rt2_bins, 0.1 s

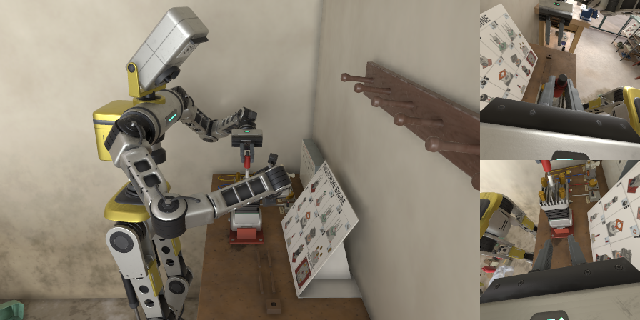R 421 -119 250, -26 72 -65, 94 34 0, 31. L 352 75 296, 14 -87 -47, -99 -16 0, 20. Base. Camera 522 -1214 830, -14 91 -38, 99 15 1

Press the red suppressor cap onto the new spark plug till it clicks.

0 128 128 128 128 128 128 184 128 128 126 128 128 128 236 128 128 128
